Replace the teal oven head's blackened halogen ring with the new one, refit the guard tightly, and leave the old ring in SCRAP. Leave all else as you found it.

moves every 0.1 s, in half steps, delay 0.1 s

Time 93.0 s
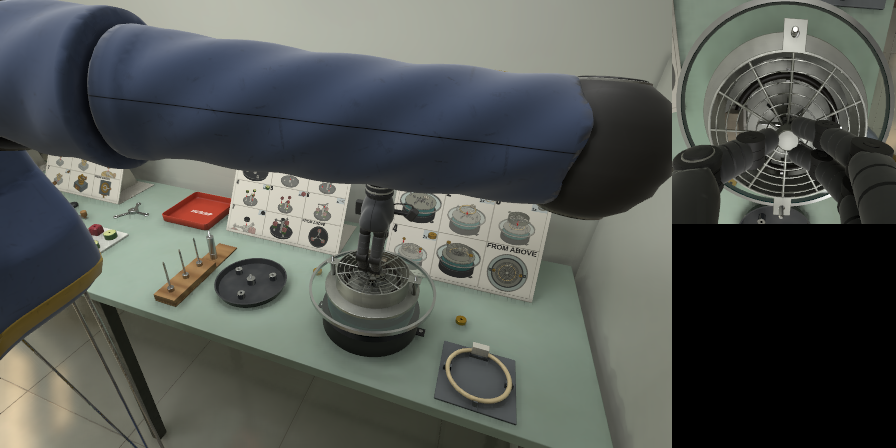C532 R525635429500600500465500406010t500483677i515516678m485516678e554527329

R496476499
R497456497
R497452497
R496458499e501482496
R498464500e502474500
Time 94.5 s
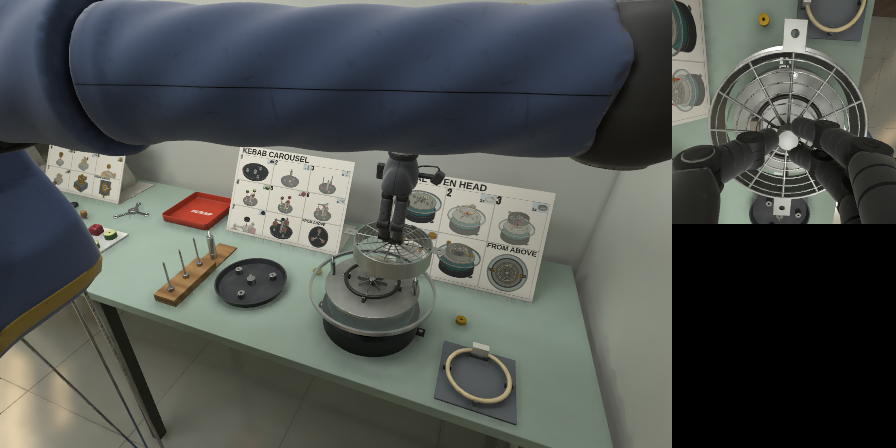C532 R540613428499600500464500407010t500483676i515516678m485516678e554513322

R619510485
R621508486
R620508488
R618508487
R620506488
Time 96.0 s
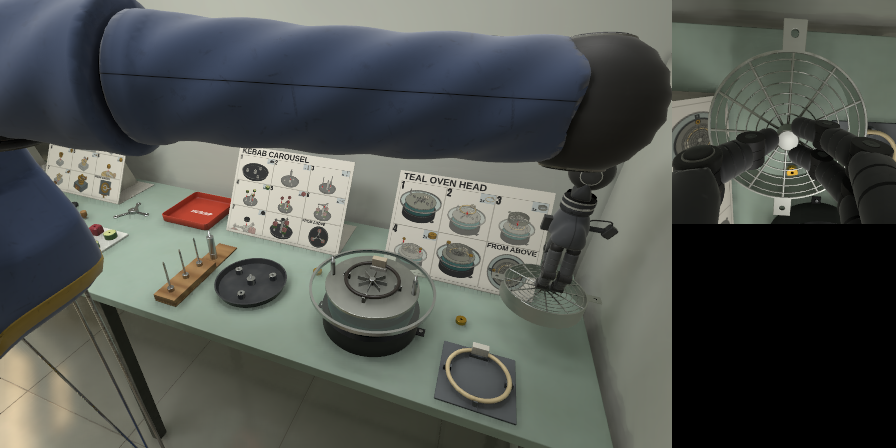C532 R623644418498600499464499407010t500483676i515516678m485516678e555520340

R500596498e500516551
R497582497e499528545
R495564497e496532532
R494546499
R495530497
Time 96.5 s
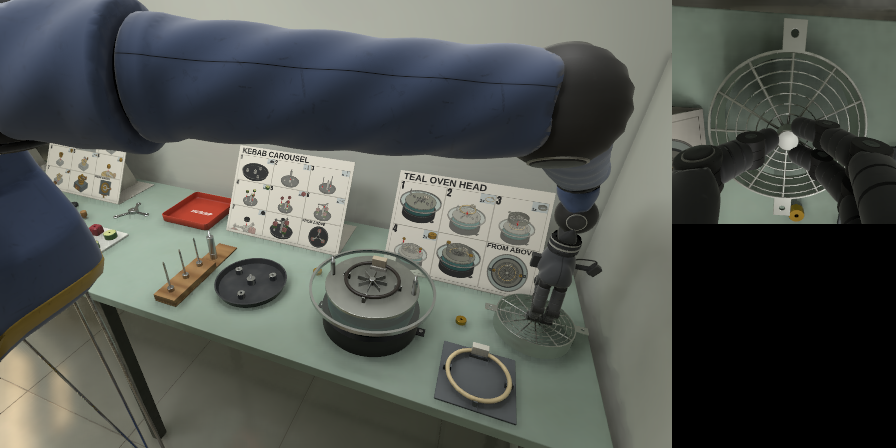C532 R623664418499600500464499407010t500483676i515516678m485516678e555524348

R494510499
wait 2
R496504499t500511496i500492497m500491497
R497500497t500503499i500498499m500498499
R497498497t500499500i500501500m500501500
R497494497t500497500i500502500m500502500
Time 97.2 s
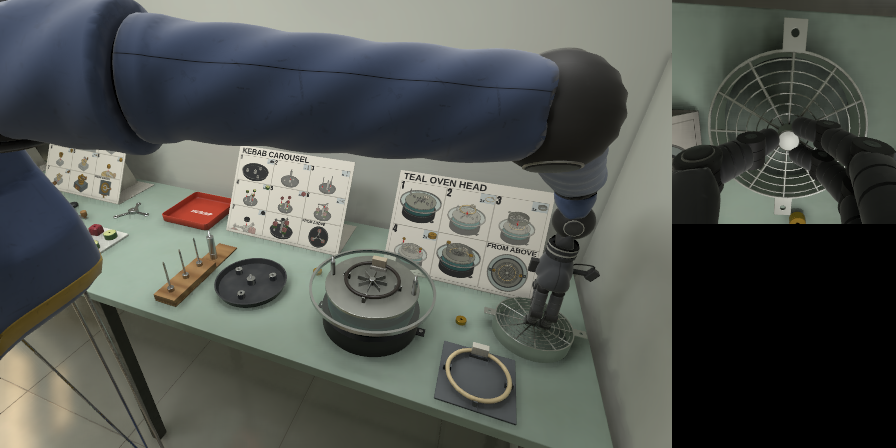C532 R623665418500600500464500407011t500483676i515518678m485517678e555525348

R495476497t500496500i500503500m500503500
R494450499t500494500i500505500m500505500
R494420499t500494500i500506500m500505500
R494400501i500503500
R489386502
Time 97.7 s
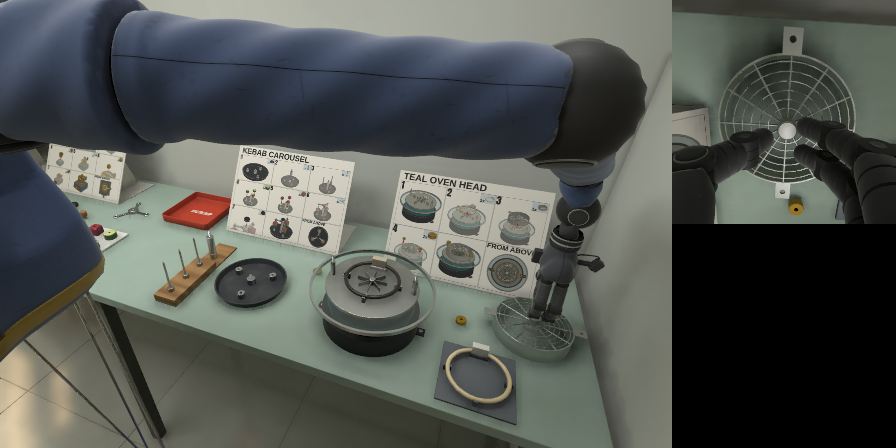C532 R623653418500600500464500407024t500476676i515524678m485523678e555520341

R478382505
R452394511
R424412519e497474479
R402442524
R386466528
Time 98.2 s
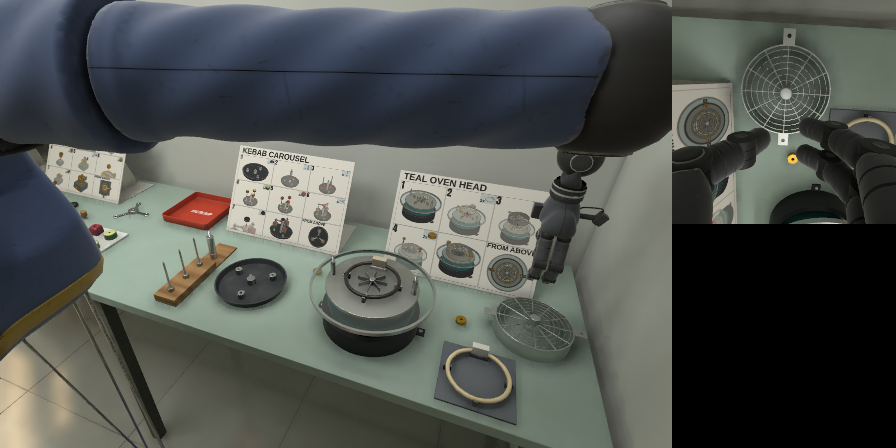C532 R614629420501600501464501407026t500475676i515524678m485524678e555514331

R378486528
R377494532
R378498530
R376498530
R378498528
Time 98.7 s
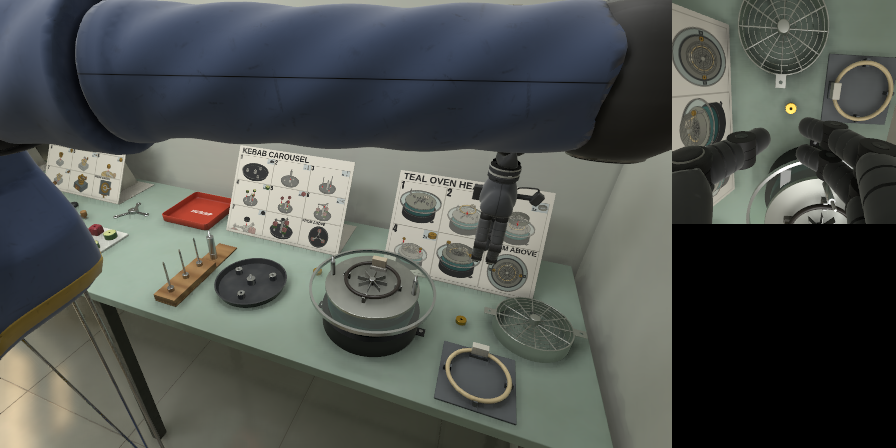C532 R581624430501600500464501407026t500475676i515524678m485524678e554514327

R378498528
R376496530499498504500
R376498530
R380498531
R382504529500500502500
